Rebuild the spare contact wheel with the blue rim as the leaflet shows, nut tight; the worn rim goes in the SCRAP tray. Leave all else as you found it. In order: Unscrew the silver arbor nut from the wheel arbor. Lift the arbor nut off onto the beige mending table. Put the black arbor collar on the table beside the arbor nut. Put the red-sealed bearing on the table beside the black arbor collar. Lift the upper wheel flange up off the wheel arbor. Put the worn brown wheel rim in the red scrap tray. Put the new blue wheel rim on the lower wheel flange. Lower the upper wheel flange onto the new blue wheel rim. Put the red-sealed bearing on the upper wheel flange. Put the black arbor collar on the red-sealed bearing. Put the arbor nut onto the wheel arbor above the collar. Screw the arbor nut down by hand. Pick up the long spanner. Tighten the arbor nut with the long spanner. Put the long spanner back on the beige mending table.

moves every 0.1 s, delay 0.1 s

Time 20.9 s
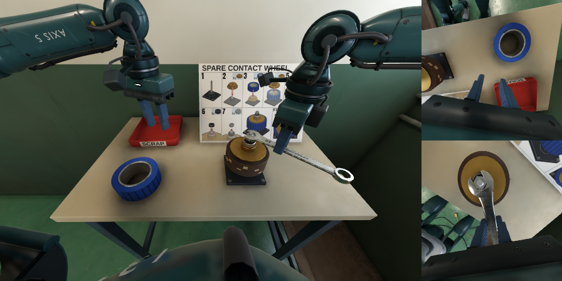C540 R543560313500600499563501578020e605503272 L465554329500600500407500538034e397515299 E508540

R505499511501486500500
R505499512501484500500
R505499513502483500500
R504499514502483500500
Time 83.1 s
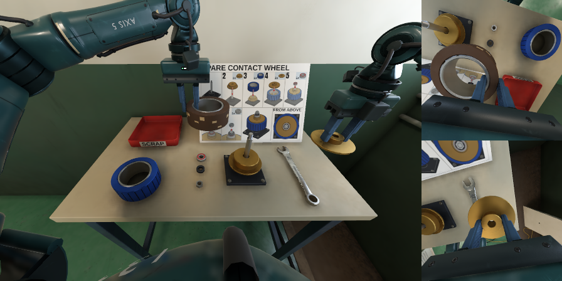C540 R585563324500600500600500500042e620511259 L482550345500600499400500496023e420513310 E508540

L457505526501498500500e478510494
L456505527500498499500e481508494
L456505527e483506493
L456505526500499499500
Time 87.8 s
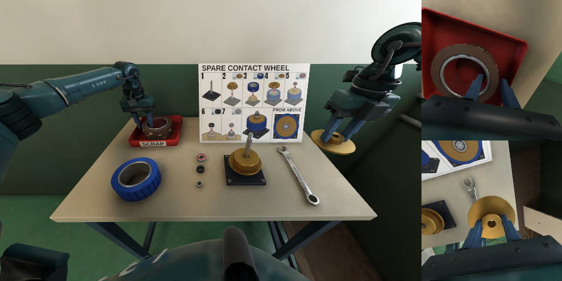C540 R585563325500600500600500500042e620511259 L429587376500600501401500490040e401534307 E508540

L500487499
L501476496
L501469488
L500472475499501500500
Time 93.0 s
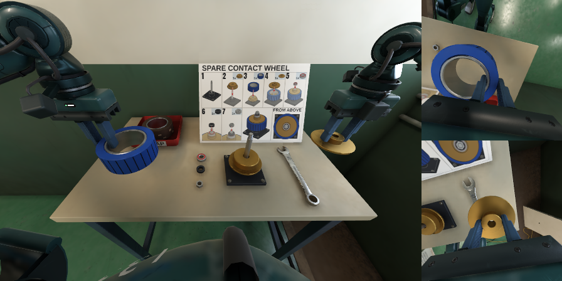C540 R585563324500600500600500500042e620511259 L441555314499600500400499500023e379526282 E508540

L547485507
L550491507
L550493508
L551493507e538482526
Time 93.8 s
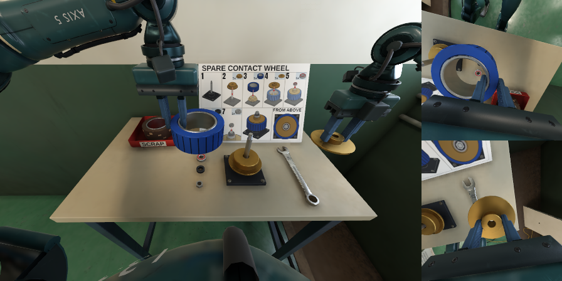C540 R585563325500600500600500499042e620511259 L482548320499600500400499500023e408511304 E508540

L551493508e546490512
L550496508e546493509
L547501508e544497507
L537517506e532506507
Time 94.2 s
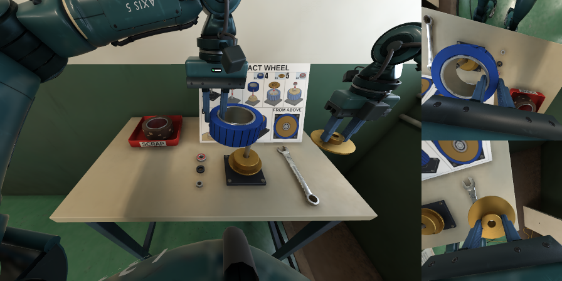C540 R585563324500600500600500500042e620510259 L504546324499600499400499500023e430507310 E508540

L525532504e519514508
L512539503e505517508
L503537501
L499529500
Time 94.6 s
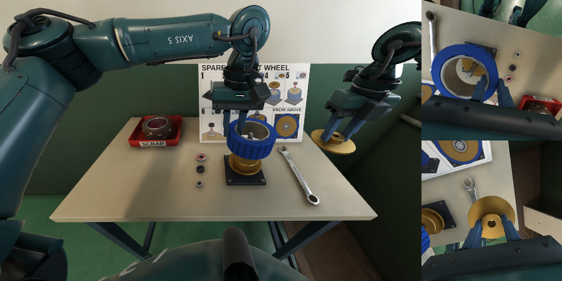C540 R585563325500600500600500500042e620511259 L514561325499600500400499500023e440512313 E508540

L499519500
L500508500
hold
hold
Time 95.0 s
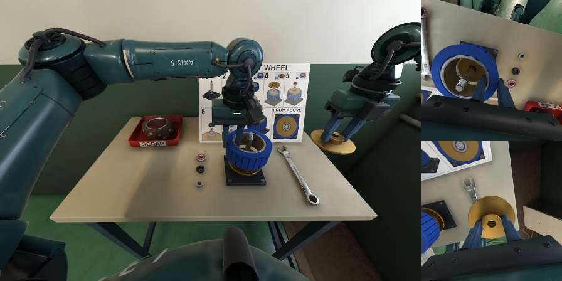C540 R585563324500600500600500500042e620511259 L514568325500600500400500500023e440516315 E508540

L500503500
L500508500
L500510500
L501509500
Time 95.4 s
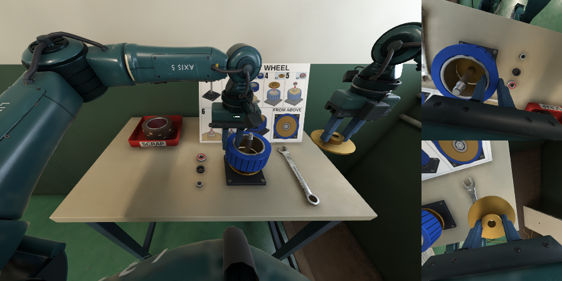C540 R585563324500600500600500499042e620511259 L514572325500600500400500500023e439518316 E508540

L500509499500500499500
L500508500
L500507500
L500505499
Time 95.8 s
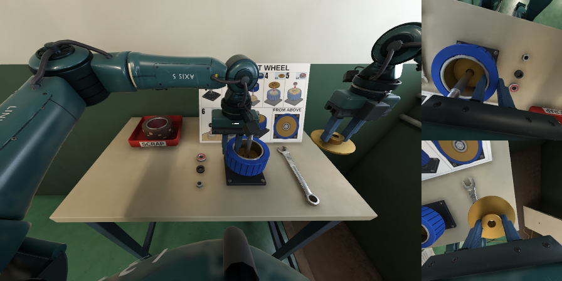C540 R585563324500600500600500499042e620511259 L514576325500600500400500500023e439520316 E508540

L500502499
hold
hold
L500498500500500499500
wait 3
L500500500500500500517
hold
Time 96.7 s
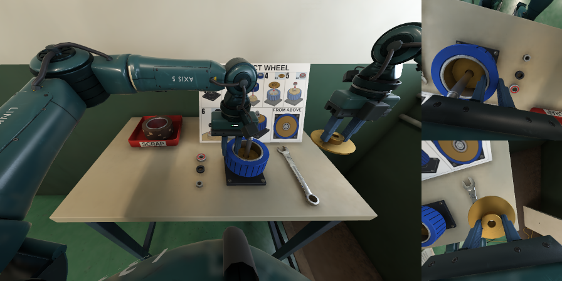C540 R585563324500600500600500499042e620511259 L514576325501600500400501500023e439520316 E508540

hold
hold
hold
hold
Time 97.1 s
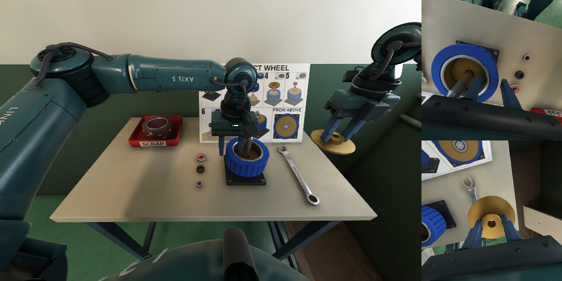C540 R585563325500600500600500500042e620511259 L514576325501600500400501500040e439520316 E508540

R496497500
R488493500
R478487500 L500497500
R467481500 L500489500
R459478500 L496480500
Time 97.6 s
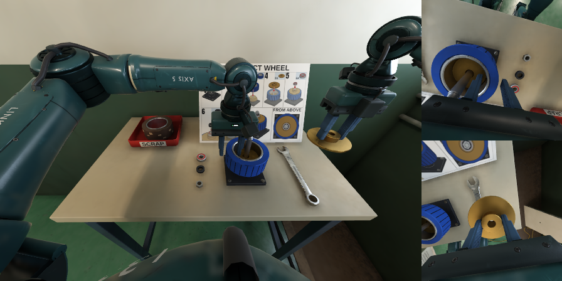C540 R578559325500600500600500499042e616507262 L514575325501600500400501500040e439520316 E508540

R454479500 L487474501500501501500
R452482500e474481516 L475476503
R450487499e472482516 L462487505500500500500
R449491499e471485517 L454496506
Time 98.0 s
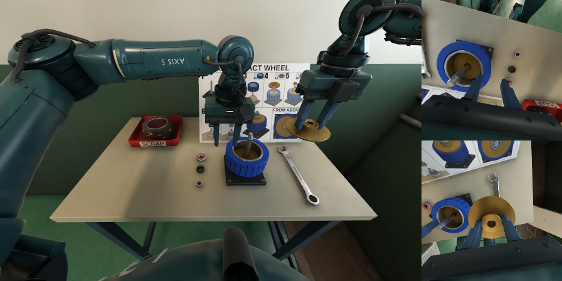C540 R560551325500600500600500500042e608501268 L508566326500600500400500501040e434516315 E508540

R449495500e469488518 L451500506
R451497500e468491518 L452500506
R455498500e470493516 L456500506
R463500500e475495512 L463500505
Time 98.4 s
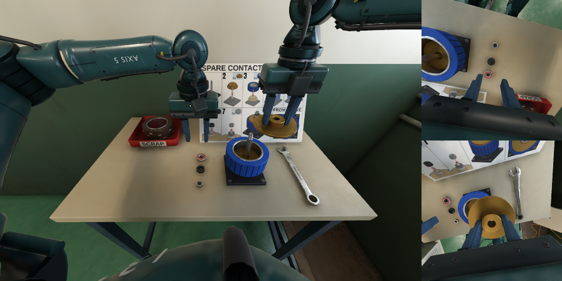C540 R538549324501600500600499499042e594495276 L487565329501600500400501500040e414518310 E508540

R480507500e487499507 L473500503
R493510500500500501500 L484500502
R499506500 L494500501
hold
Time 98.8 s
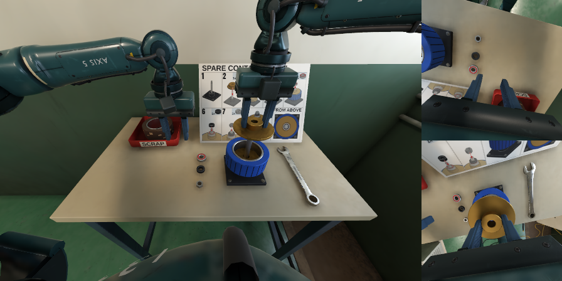C540 R527551325500600500600500499042e587495280 L475565330500600500400500500040e404520305 E508540

L500500500
hold
R500501500
R500506500
R500512500
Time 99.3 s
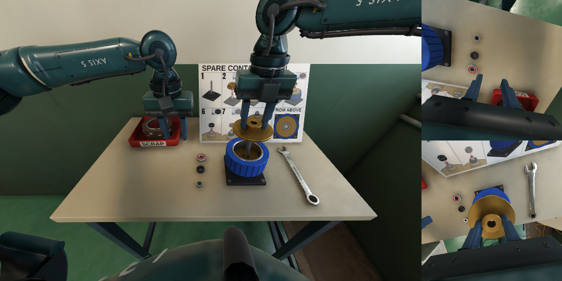C540 R527552325500600500600500500042e587495280 L474566330500600500400500500040e404520305 E508540

R500515500
R500516499
R500516500
R501517500
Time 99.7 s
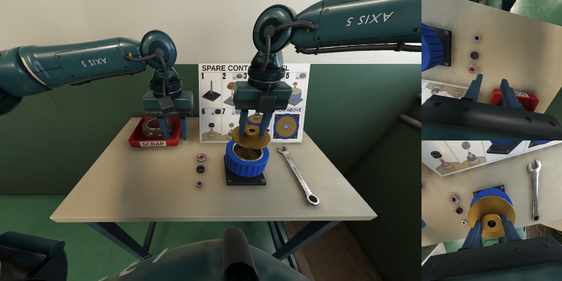C540 R527559324500600500600500499042e588497281 L474566330500600500400500500040e404520305 E508540

R501517500
R500515500
R500513500
R500510500
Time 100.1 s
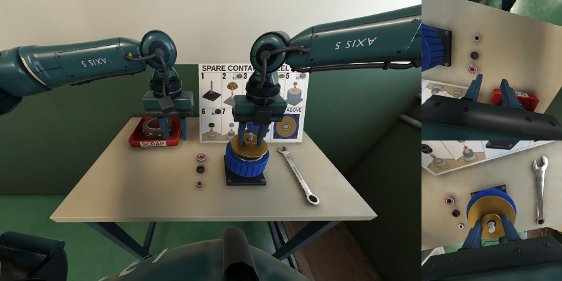C540 R527566325500600500600500499042e588500283 L474566330500600500400500500040e404520305 E508540

R500507500
R500505500
hold
hold
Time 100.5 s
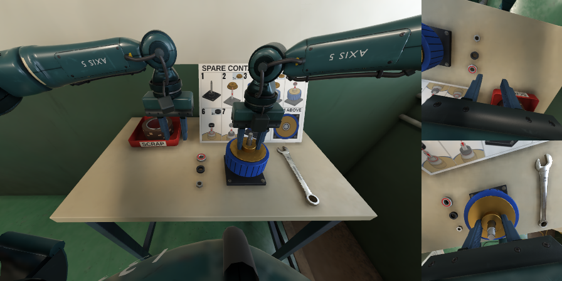C540 R527570325500600500600500499042e588502284 L474565330500600500400500500040e404520306 E508540

R500499500
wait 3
R500499500500500500511
R500500500
hold
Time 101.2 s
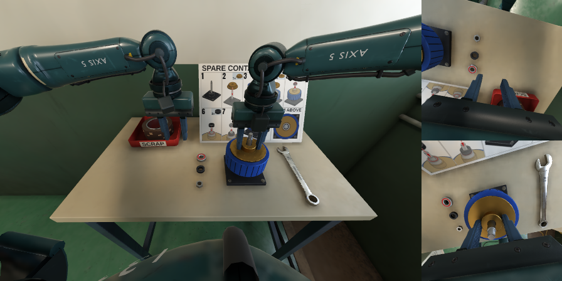C540 R527570325500600500600500499053e588501284 L474566330500600500400500500040e404520305 E508540

hold
hold
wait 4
R500494500
R500484500 L500500500500500500509
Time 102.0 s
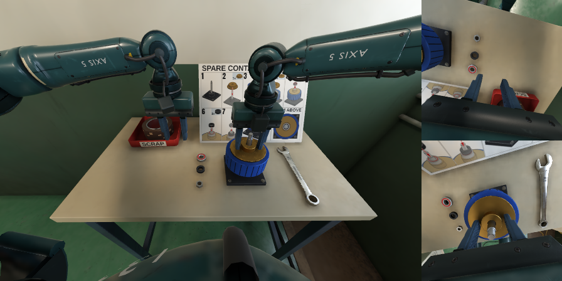C540 R527570325500600500600500499053e588502284 L474566330500600500400500500040e404520305 E508540

R501470500 L505500502
R502458500 L513500506
R514462497 L523501511
R534478493 L532503516
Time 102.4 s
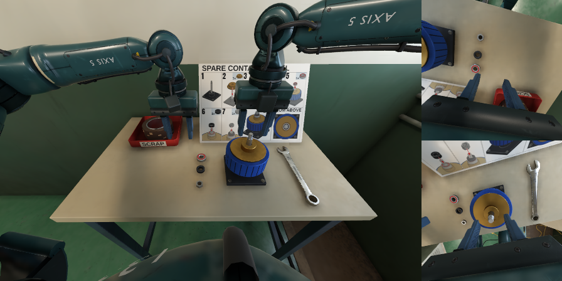C540 R530554324500600500600500500053e590497280 L480566333500600500400500500049e410520308 E508540

R548491490 L532513515
R553498488e538506472 L525528511
R552500488e536508471 L514537507
R552500488e534512472 L505539503
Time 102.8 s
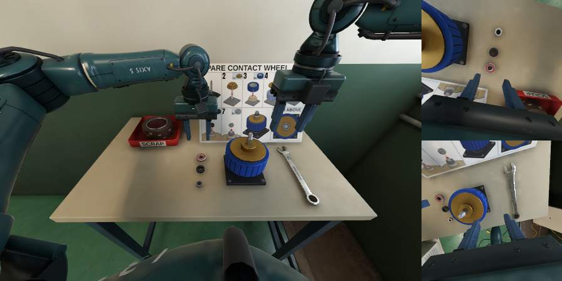C540 R549551320499600500600501500053e602498271 L490574338500600500400500500049e419522313 E508540

R553500489e532514471 L501532500
R553500488e529516470 L499522499
R552500489e525516471 L499512500
R549500489
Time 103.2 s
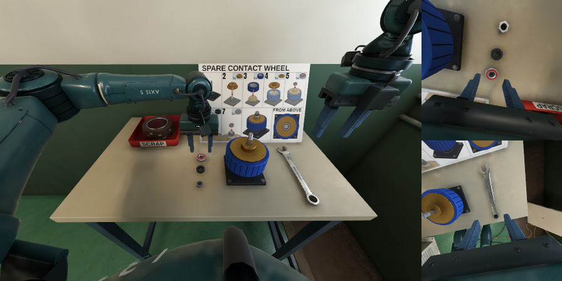C540 R572551314499600500600501500053e617504257 L491586338500600500400500500049e420528315 E508540

R539500491
R527500494
R515500497
R506500499
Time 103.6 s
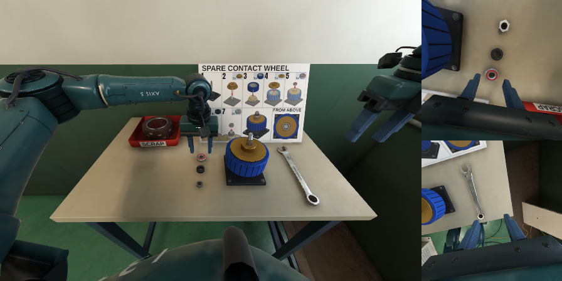C540 R587552311499600500600501500053e624511248 L491587338500600500400500500049e420529315 E508540

hold
hold
hold
L500501500
L500507500
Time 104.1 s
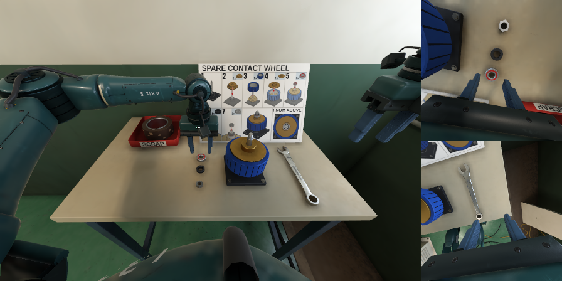C540 R588552311500600500600500500053e625512247 L491587338500600500400500500049e420529315 E508540

L500513500
L500516500
L501516500
L501512499
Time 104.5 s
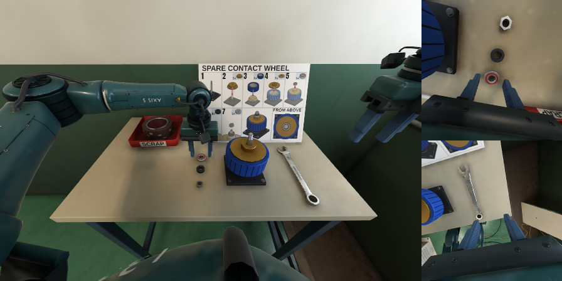C540 R588552311500600500600500500053e625512247 L491593339500600500400500500049e420531315 E508540

L500508500
hold
hold
L500500500500500500479
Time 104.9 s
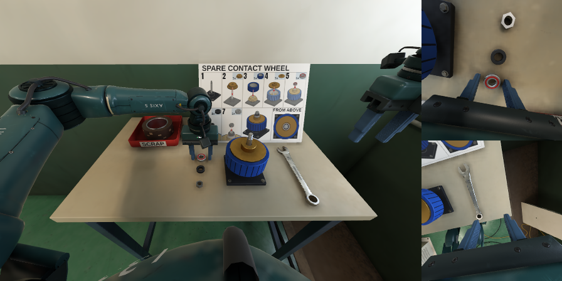C540 R588552311500600500600500500053e625512247 L491596338500600500400500500049e420533315 E508540

hold
hold
hold
hold
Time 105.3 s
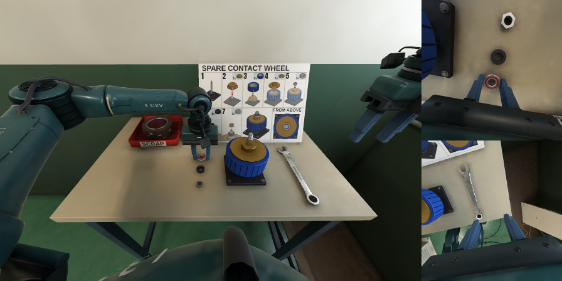C540 R588552311500600500600500500053e625512247 L491596338500600500400500500034e420533315 E508540

hold
L500500500500500500492
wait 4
L500489500
L500477500
R500500500 L500464500e500481497
L500455500e501476496
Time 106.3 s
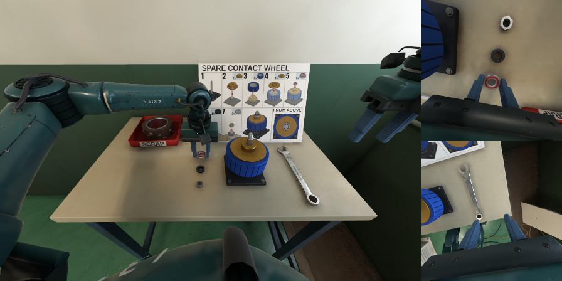C540 R588552311500600500600500500053e625511247 L491589338500600500400500500034e420529315 E508540

L501450500e502475495
L503450499
L511451497
L520455494
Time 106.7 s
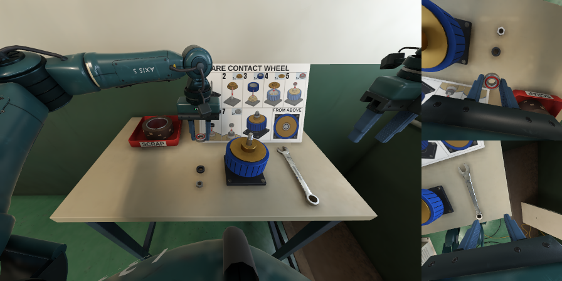C540 R588552311500600500600500500053e625512247 L492570338500600500400500500034e421520313 E508540

L531466489
L540477485
L546487483
L547495483e542491499
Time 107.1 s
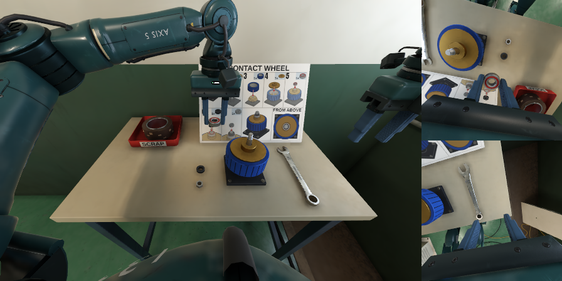C540 R588552311500600500600500500053e625511247 L507553332500600500400500500034e438512313 E508540

L545498484e539493497
L539499486e534496496
L525505491
L510511497
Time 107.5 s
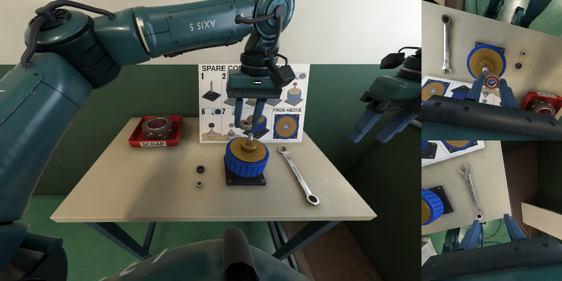C540 R588552311500600500600500500053e625512247 L525553326500600500400500500034e453510312 E508540

L502509500
hold
hold
hold
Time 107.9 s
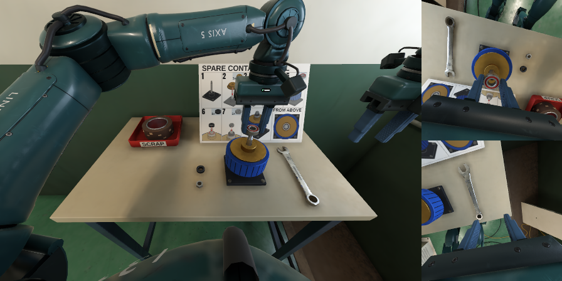C540 R588552311500600500600500500053e625512247 L527556325500600500400500500034e453511313 E508540

L500505499
L500511499
L500515500
L500516500
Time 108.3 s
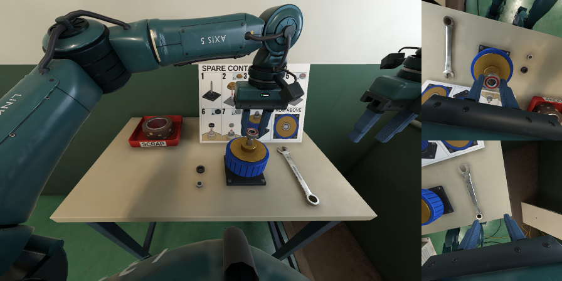C540 R588552311500600500600500500053e625512247 L527559325500600500400500500034e453512313 E508540

L500515499
L500514499
L500511500
L501507499
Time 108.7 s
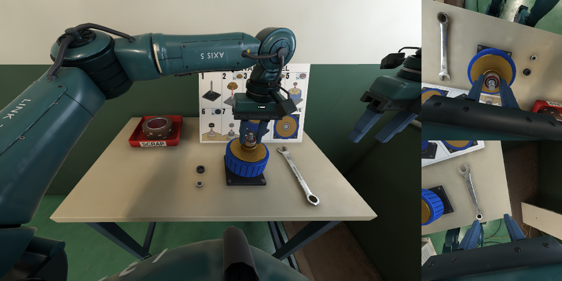C540 R588552311500600500600500500053e625512247 L527565325500600500400500500034e453515314 E508540

L501503499
hold
hold
L500500500
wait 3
L500500500500500500511
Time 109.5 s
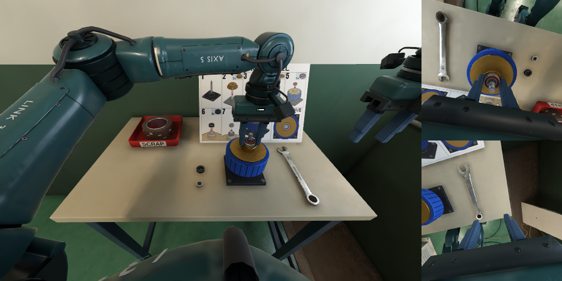C540 R588552311500600500600500500053e625512247 L527566325500600500400500500034e452516315 E508540

hold
hold
hold
L500496500
L501488500
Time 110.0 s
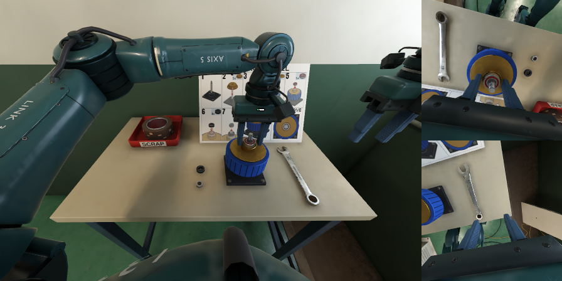C540 R588552311500600500600500500053e625512247 L527566325500600500400500500045e452516315 E508540

L498478500500500500497
L491469500
L480470500
R500500500 L464485500
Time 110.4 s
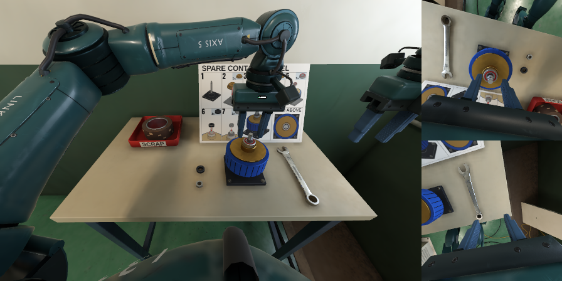C540 R588552311500600500600500500053e625512247 L525557325500600500400500500042e451512313 E508540

L453499500
L449506500
L452512500e452507496
L458523500e457511495
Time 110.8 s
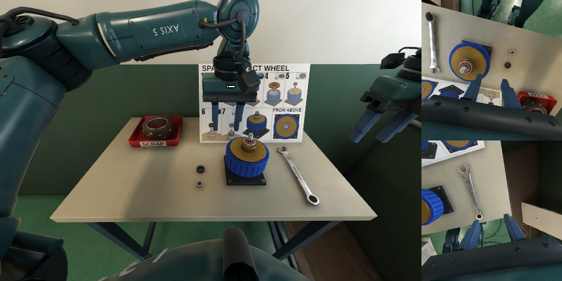C540 R588552311499600500600501500053e625512247 L504555325500600500400500500042e428513312 E508540

L467534500
L480544500
L491548500
L497546499
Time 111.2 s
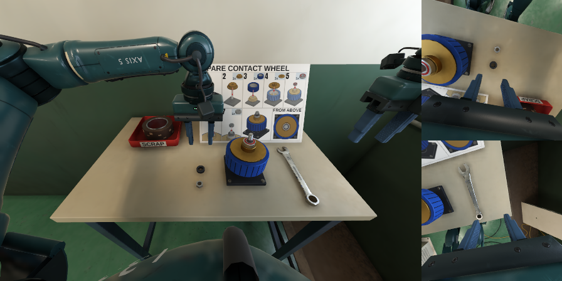C540 R588552311499600500600501500053e625512247 L492571325500600500400500500042e417522312 E508540

L499539499
L499529500
L500518500
hold
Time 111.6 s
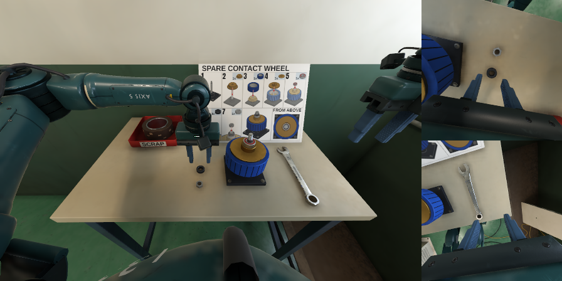C540 R588552311500600500600500500053e625512247 L491586325500600500400500500042e417528314 E508540

L500501500
L500500500
hold
L500504500e501499500
L500513500e501503501
